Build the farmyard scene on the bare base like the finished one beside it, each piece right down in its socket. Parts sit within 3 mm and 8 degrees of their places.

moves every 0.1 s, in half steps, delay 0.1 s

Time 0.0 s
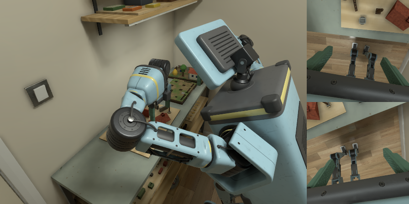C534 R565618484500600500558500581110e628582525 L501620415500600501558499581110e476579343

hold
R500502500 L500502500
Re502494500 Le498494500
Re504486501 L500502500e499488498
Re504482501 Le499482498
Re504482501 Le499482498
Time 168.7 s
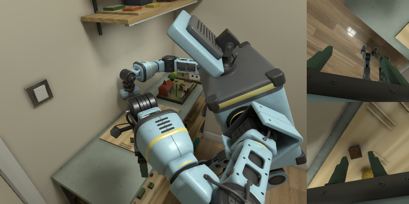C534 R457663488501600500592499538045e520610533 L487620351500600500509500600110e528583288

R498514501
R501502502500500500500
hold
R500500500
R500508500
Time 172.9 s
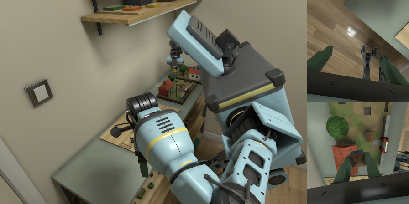C534 R534641556500600500594500466031e610599560 L488620351500600500509500600110e528583288

R566564556500518498500
R554576547502514499500
R542580538502512500500
R528566526500508500500e515504491
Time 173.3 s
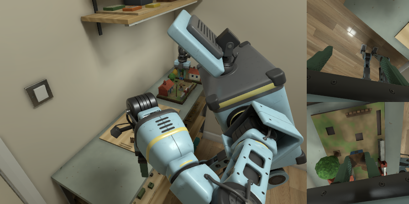C534 R548655568501600500589500453031e624599555 L488620351500600500509500600110e528583288

R519550515500506500500e507508496
R509524506
R503506503
hold
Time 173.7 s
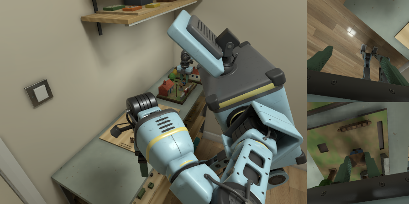C534 R553666572500600500586500449031e626599553 L488620351500600500509500600110e528583288

hold
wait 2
R498502500
R499506498
R500508500
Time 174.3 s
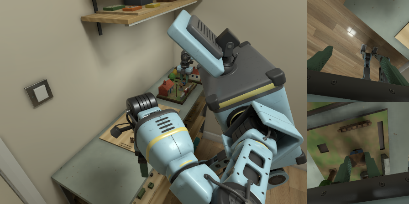C534 R553666572500600501586500449031e626599553 L488620351500600500509500600110e528583288

R500508500
R500510500
R500510500
R500510500
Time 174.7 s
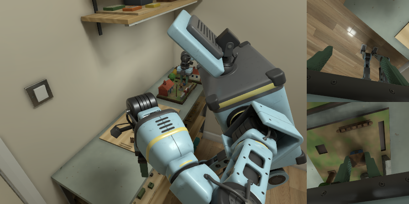C534 R553668572500600501586500449031e626599554 L488620351500600500509500600110e528583288

R500510500
hold
R500502500
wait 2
R500502500500500500510
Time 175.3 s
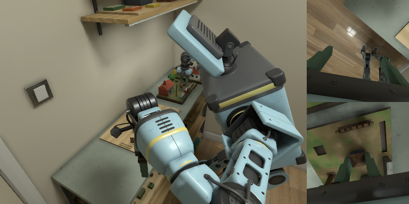C534 R553670572500600501586500449031e626599554 L488620351500600500509500600110e528583288

R500502500500500500509
hold
hold
R500496500
R500490500
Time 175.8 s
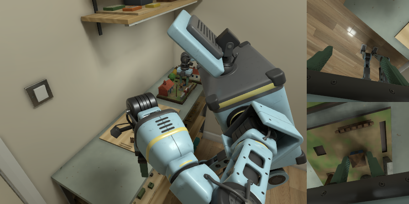C534 R553670572500600501586500449040e626599554 L488620351500600500509500600110e528583288

R500480498
R499468498
R491452485500504500497e502502499
R477438463500510500500e493506504
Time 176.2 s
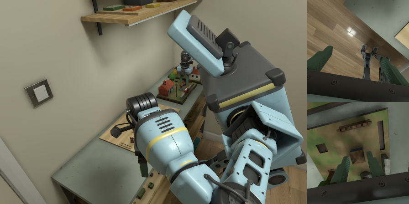C534 R553666572500600501586500449040e626599553 L488620351500600500509500600110e528583288

R464434441500514500500
R455438426500516500500
R455448420500518500496
R451450417500520500500
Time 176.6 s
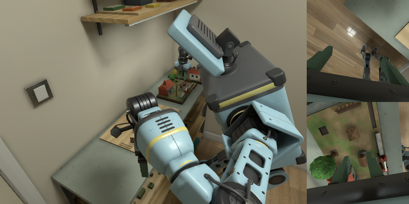C534 R546652560500600501581500442037e623599555 L488620351500600500509500600110e528583288

R451454417498520500497e433508526
R452456415498520500500
R450468415500520500497
R449488410500522500500
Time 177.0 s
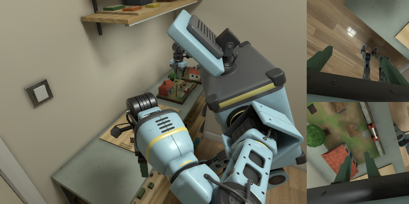C534 R535642542500600501572500430030e609599561 L488620351500600500509500600110e528583288

R447506408498522500497
R447516408498522500500
R447520408500522502497
R447522408500522502500
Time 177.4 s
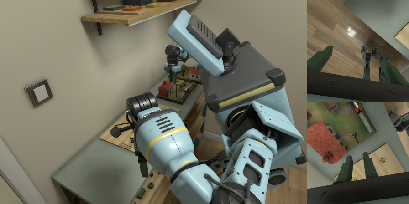C534 R524642522501600501560500420024e587600564 L488620351500600500509500600110e528583288

R447522408500522500500
R449522410500522500500
R448522412500522502500e391508466
R447520410500522502500e393506458
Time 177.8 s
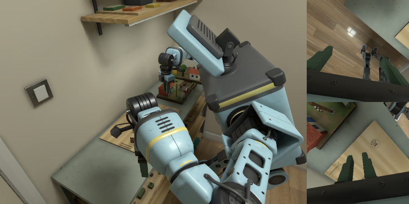C534 R513647502501600501546500411021e561603560 L488620351500600500509500600110e528583288

R447520408500522502497e396510448
R447522408500522500500e401512442
R449522410500522500500
R447520410500522502500
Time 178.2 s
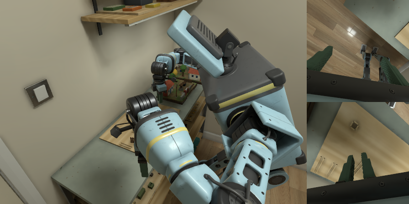C534 R501651483501600501530501405018e538605549 L488620351500600500509500600110e528583288

R449522410500522502500
R449522410500522502500
R449520410500522502500
R447520408500520502500e443506417
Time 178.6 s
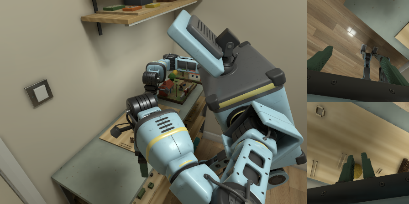C534 R490656463501600501514501401018e520608532 L488620351500600500509500600110e528583288

R447522408500520502500e450502415
R447520410500522502500
R448518412500522502500
R450520415500520502500
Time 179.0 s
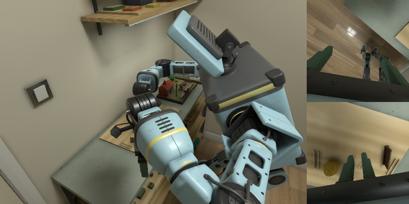C534 R478660443500600501497501400018e509610513 L488620351500600500509500600110e527583288

R457518427500516502500
R468514446500512502500
R481508468498508501500
R492504490
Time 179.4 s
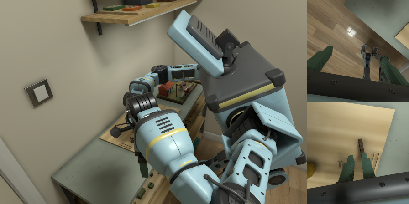C534 R469664427500600501485501401018e504611495 L488620351500600500509500600110e528583288

hold
R500500502500500500500
hold
hold
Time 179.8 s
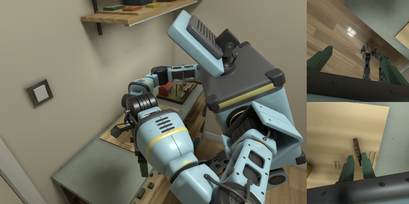C534 R468665425500600500483500401018e503612494 L488620351500600500509500600110e528583288

R500512500
R500526500
R502530500
R502524500
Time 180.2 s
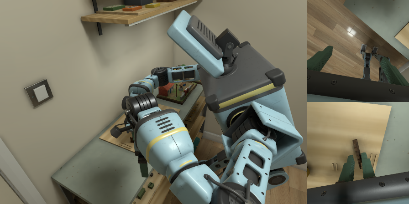C534 R468668425500600500483500401018e504613494 L488620351500600500509500600110e528583288

R500520500
R500514500
R500508500
R500502500
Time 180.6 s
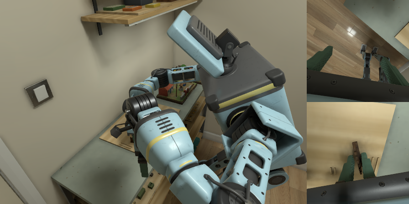C534 R469672425500600500483500401018e504616493 L488620351500600500509500600110e528583288

hold
R500498500500502500482
hold
hold
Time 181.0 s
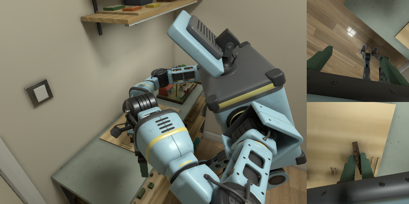C534 R469672425500600500482500402007e504616493 L488620351500600500509500600110e528583288

hold
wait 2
R501476502500498500500
R507454512
R524452541500490500500
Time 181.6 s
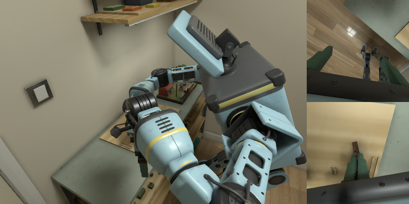C534 R469670425500600500483500401003e504615494 L488620351500600500509500600110e528583288

R545464574500484498500
R555468591500480498500
R557472591500478498500
R557474591500478498500
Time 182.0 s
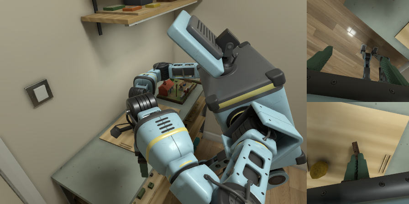C534 R477661439500600500493500400003e507611509 L488620351500600500509500600110e528583288

R558474594500478498500
R558474596500478498500
R558474594500478498500e565480591
R559474592500478498500
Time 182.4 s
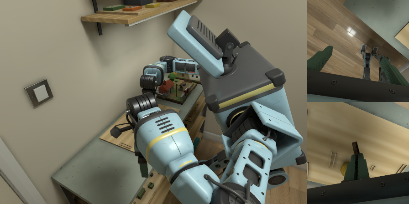C534 R489656459499600500510500400003e518608530 L488620351500600500509500600110e528583288

R559474592500478498500
R557472591500480498500
R558472594500478498500
R561474592500478500500
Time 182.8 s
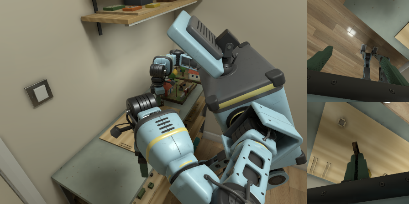C534 R502650479500600500525500403003e535605548 L488620351500600500509500600110e528584288

R561474590500478500500
R559474590500480498500
R559472592500480498500
R559474590500478498500
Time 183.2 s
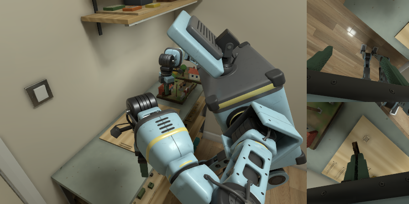C534 R515644499499600500541500409003e560602560 L488620351500600500509500600110e528584288

R561474590500478500500
R561476590500478500500
R563478591500478500500
R565480591500478498500e621500486
